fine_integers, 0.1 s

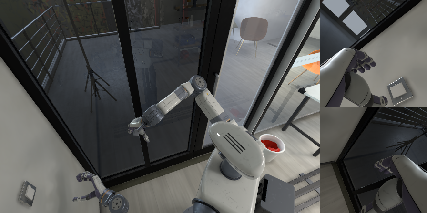R 504 12 1257, 0 0 -100, 100 0 0, 96, tips 15 -12 123, 21 106 124, 4 106 125, -13 107 122, -28 104 102. L 599 351 1174, 75 66 0, -66 75 0, 70, tips 15 -4 124, 21 -89 126, 4 -89 126, -12 -90 122, -27 -91 108. Base. Camera 102 371 1915, 43 -62 -66, -84 -54 -4
50364,1165,125705,-22208,-22214,48,9600,1494,-1201,12307,2111,10563,12425,395,10632,12533,-1255,10667,12163,-2815,10435,10224,59927,35089,117400,-5655,15001,5651,7022,1500,-411,12444,2117,-8930,12578,384,-8936,12561,-1249,-8980,12161,-2726,-9139,10845,0,0,0

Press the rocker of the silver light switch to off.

50133,1061,125812,-22206,-22215,-8,9600,1492,-1200,12307,2112,10562,12425,393,10631,12533,-1256,10666,12164,-2816,10434,10224,59712,34991,117552,-5662,14974,5664,7072,1501,-376,12457,2113,-8948,12576,389,-8941,12556,-1255,-8983,12157,-2727,-9153,10861,72,114,22
